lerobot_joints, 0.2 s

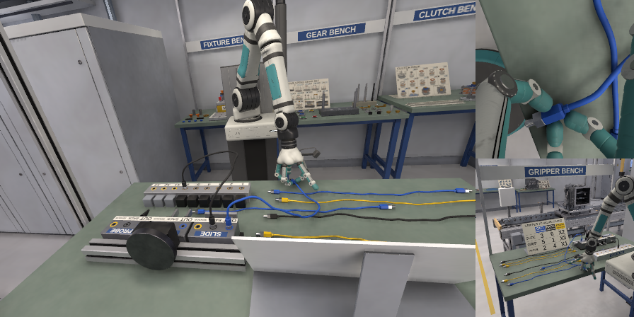R joints -30 21 141 -15 8 115, 388 183 5, 18 7 -98, 34 -94 0, 19, tips 0 -18 133, 109 -36 132, 11 15 132, -10 14 132, -108 -35 133. Torso joints 659. Base. Camera 1152 87 473, -90 -14 -41, -10 99 -11
{"j1.pos": -30.3, "j2.pos": 20.6, "j3.pos": 140.9, "j4.pos": -14.5, "j5.pos": 7.6, "j6.pos": 114.8, "grip.pos": 12, "thumb_x.pos": 0.0, "thumb_y.pos": -17.7, "thumb_z.pos": 132.8, "index_x.pos": 109.4, "index_y.pos": -35.5, "index_z.pos": 132.4, "middle_x.pos": 10.6, "middle_y.pos": 14.5, "middle_z.pos": 132.4, "ring_x.pos": -10.1, "ring_y.pos": 14.2, "ring_z.pos": 132.4, "little_x.pos": -108.3, "little_y.pos": -35.1, "little_z.pos": 133.3, "t1.pos": 658.9, "forward.pos": 0.0, "left.pos": 0.0, "turn_left.pos": 0.0}

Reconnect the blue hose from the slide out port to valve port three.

{"j1.pos": -30.2, "j2.pos": 20.5, "j3.pos": 140.9, "j4.pos": -14.5, "j5.pos": 7.6, "j6.pos": 114.7, "grip.pos": 9, "thumb_x.pos": 0.0, "thumb_y.pos": -16.8, "thumb_z.pos": 132.8, "index_x.pos": 112.5, "index_y.pos": -36.5, "index_z.pos": 129.4, "middle_x.pos": 10.6, "middle_y.pos": 14.5, "middle_z.pos": 133.4, "ring_x.pos": -7.1, "ring_y.pos": 10.2, "ring_z.pos": 132.4, "little_x.pos": -112.8, "little_y.pos": -36.4, "little_z.pos": 128.9, "t1.pos": 658.9, "forward.pos": -0.1, "left.pos": -0.1, "turn_left.pos": 0.0}
